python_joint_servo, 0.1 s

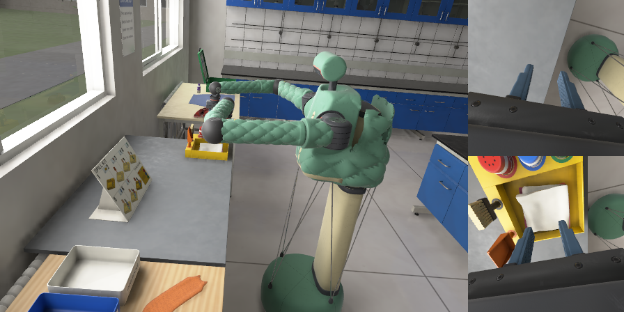R joints 79 78 -79 109 87 -91 -59, 678 -547 255, 0 0 -100, -100 0 0, 40. L joints 89 9 -92 107 88 -88 8, 588 -216 242, 1 0 -100, -100 0 -1, 40. Torso joints 756. Base. Camera 544 1641 978, -1 -91 -42, -100 -2 8
right.servo_j([1.386, 1.358, -1.384, 1.899, 1.526, -1.584, -1.036])
right.gripper.move(0.040)
left.servo_j([1.554, 0.156, -1.609, 1.869, 1.528, -1.533, 0.146])
left.gripper.move(0.040)
torso.move(0.756)
base.move(0.000, 0.000, 0.000)

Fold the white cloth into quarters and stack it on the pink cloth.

finish()
